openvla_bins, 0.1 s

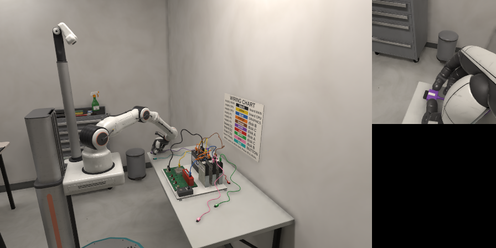R -287 251 1978, -48 87 12, -28 -28 92, 8, tips 24 45 155, 25 86 157, 9 62 106, -14 57 93, -30 55 84. Base. Camera 814, -1 -96 -29

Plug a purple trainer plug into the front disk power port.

128 128 128 128 128 128 0 128 134 126 129 123 126 128 127 126 128 128 126 129 127 126 128 128 128
